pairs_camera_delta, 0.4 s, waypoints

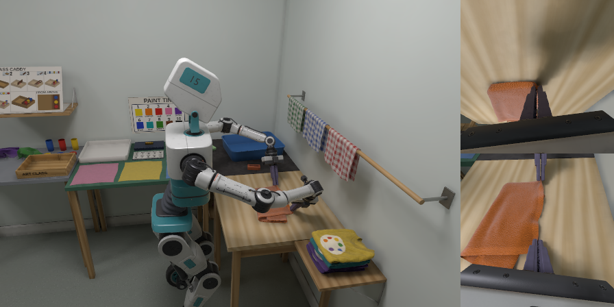R 336 294 1696, -24 51 83, 97 9 23, 3. L 275 181 1915, 11 99 -11, 93 -6 37, 5. Base. Camera 1024, 2 -90 -44

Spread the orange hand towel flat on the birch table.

R: position x=+4 y=+1 z=+1 rotation rx=-0.3 ry=+0.2 rz=-0.4 grip=+16 | L: position x=+0 y=+0 z=+0 rotation rx=+0.1 ry=+0.0 rz=-0.1 grip=+2 | base forward=+0 left=+0 turn_left=+0.0
